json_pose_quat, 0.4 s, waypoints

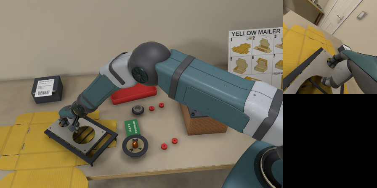R 764 115 51, 5 2 -100, 99 13 6, 38, tips 15 20 124, 23 73 125, 6 73 125. Base. Camera 110 386 839, 49 -53 -69, -75 -66 -3
{"arm": {"position": [0.764, 0.115, 0.051], "rotation": [0.015, 0.660, 0.751, 0.024], "gripper": 0.038, "thumb": [0.015, 0.020, 0.124], "index": [0.023, 0.073, 0.125], "middle": [0.006, 0.073, 0.125]}, "base": [0.000, 0.000, 0.000]}

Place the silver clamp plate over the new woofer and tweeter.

{"arm": {"position": [0.763, 0.111, 0.120], "rotation": [0.011, 0.663, 0.748, 0.024], "gripper": 0.023, "thumb": [0.017, 0.041, 0.119], "index": [0.023, 0.062, 0.123], "middle": [0.006, 0.063, 0.122]}}
